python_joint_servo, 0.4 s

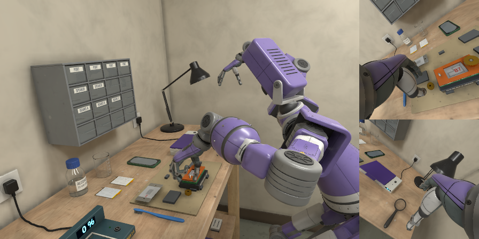R joints 64 126 -1 98 125 -78 6, 377 -424 313, 0 0 -100, 100 0 0, 96, tips 15 -12 123, 21 106 124, 4 106 125, -13 107 122. L joints 147 79 -98 131 72 -78 59, 467 275 83, 0 1 -100, -100 -8 0, 37, tips 15 -21 124, 24 -73 125, 6 -73 125, -10 -40 66. Torso joints 314. Base. Camera 248 986 497, 30 -92 -26, -96 -29 -8
right.servo_j([1.124, 2.196, -0.018, 1.719, 2.176, -1.359, 0.112])
right.gripper.move(0.096)
right.move_thumb(0.015, -0.012, 0.123)
right.move_index(0.021, 0.106, 0.124)
right.move_middle(0.004, 0.106, 0.125)
right.move_ring(-0.013, 0.107, 0.122)
left.servo_j([2.563, 1.371, -1.708, 2.294, 1.250, -1.366, 1.026])
left.gripper.move(0.037)
left.move_thumb(0.015, -0.021, 0.124)
left.move_index(0.024, -0.073, 0.125)
left.move_middle(0.006, -0.073, 0.125)
left.move_ring(-0.010, -0.040, 0.066)
torso.move(0.314)
base.move(0.000, 0.000, 0.000)

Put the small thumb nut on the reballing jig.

right.servo_j([1.124, 2.195, -0.018, 1.718, 2.176, -1.359, 0.111])
left.servo_j([2.498, 1.346, -1.736, 2.320, 1.160, -1.339, 1.130])
